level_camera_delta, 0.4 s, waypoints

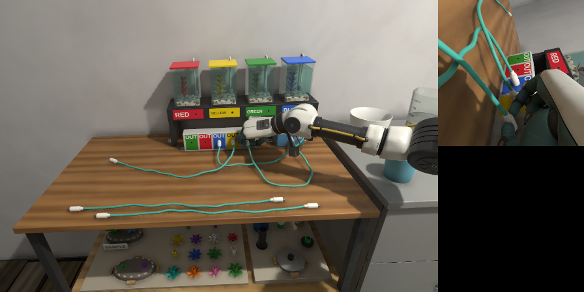R 77 434 808, -26 76 59, -96 -26 -9, 3, tips 18 33 108, 19 56 108, 6 46 63, -10 43 56, -22 42 51. Base. Camera 466, -2 48 88, 100 4 0

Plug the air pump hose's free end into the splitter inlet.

R502499512507489500497t501523483i506476479m500500500r500500500l500500500 B500500500
